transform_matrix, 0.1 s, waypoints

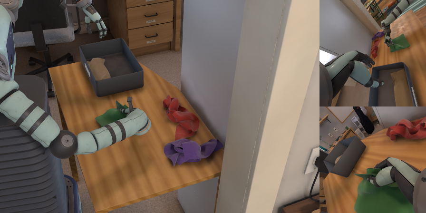R 475 -80 850, -64 71 -28, 74 49 -45, 0, tips 14 37 102, 17 49 105, 4 47 104. L 410 179 1063, 0 0 -100, -70 71 0, 50, tips 12 -8 105, 18 -71 105, 3 -71 105. Base. Camera 367 -1332 1877, 16 76 -63, 98 -20 0
right matrix: 0.186 0.743 -0.643 0.475 0.496 0.494 0.714 -0.080 0.848 -0.452 -0.276 0.850; gripper: 0.000; thumb: 0.014 0.037 0.102; index: 0.017 0.049 0.105; middle: 0.004 0.047 0.104
left matrix: -0.712 -0.703 0.000 0.410 -0.703 0.712 -0.003 0.179 0.002 -0.002 -1.000 1.063; gripper: 0.050; thumb: 0.012 -0.008 0.105; index: 0.018 -0.071 0.105; middle: 0.003 -0.071 0.105
base: 0.000 0.000 0.000

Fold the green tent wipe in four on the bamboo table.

right matrix: 0.250 0.724 -0.643 0.483 0.553 0.438 0.708 -0.081 0.795 -0.533 -0.291 0.839; thumb: 0.015 0.050 0.096; index: 0.017 0.038 0.100; middle: 0.003 0.045 0.103
